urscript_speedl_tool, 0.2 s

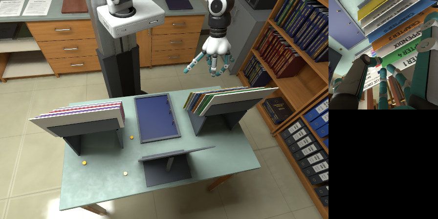R 250 521 563, 15 95 -28, 29 -31 -90, 18, tips 0 -17 146, 112 -37 129, 10 14 146, -10 14 146, -112 -37 130. Base. Camera 978, 6 82 57, 100 -8 0

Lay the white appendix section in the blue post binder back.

speedl(in_tool([0.147, 0.154, 0.084, -0.26, 0.01, 0.41]), a=5)
rq_move(226)
set_thumb([0.000, 0.000, 0.000])
set_index([0.000, 0.000, 0.000])
set_middle([0.000, 0.000, 0.000])
set_ring([0.000, 0.000, 0.000])
set_little([0.000, 0.000, 0.000])
set_base([0.000, 0.000, 0.00])
